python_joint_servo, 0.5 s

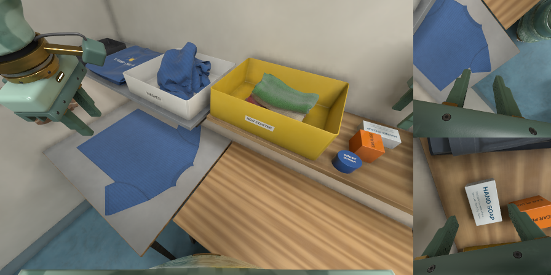R joints 115 69 -110 73 -121 115 85, 445 -539 535, 1 0 -100, -86 50 -1, 78. L joints 126 59 -98 131 -111 112 -56, 340 234 607, 21 1 -98, -98 0 -21, 36. Torso joints 539. Base. Head 0 48. Camera 98 0 826, 67 0 -74, 0 -100 0
right.servo_j([2.009, 1.209, -1.927, 1.280, -2.117, 2.015, 1.479])
right.gripper.move(0.078)
left.servo_j([2.192, 1.036, -1.711, 2.282, -1.930, 1.951, -0.971])
left.gripper.move(0.036)
torso.move(0.539)
base.move(0.000, 0.000, 0.000)
head.move(0.000, 0.836)

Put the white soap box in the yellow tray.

right.servo_j([1.983, 1.220, -1.918, 1.287, -2.101, 1.986, 1.494])
